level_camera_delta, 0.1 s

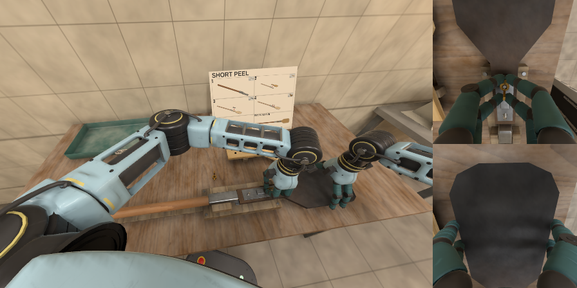R 388 496 236, 0 100 0, 14 0 -99, 112, tips 19 -77 124, 19 77 125, -19 77 125, -19 -77 125. L 190 466 207, 0 100 0, 12 0 -99, 0, tips 19 8 131, 19 -7 131, -19 -9 131, -19 6 131. Base. Head 17 49. Camera 1357, 0 75 66, 100 0 0

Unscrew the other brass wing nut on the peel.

R500502500500500500500t500512505i500480508m500477508r500526509 L500500501500475499500t500476485i500534474m500535475r500467475 B500500500
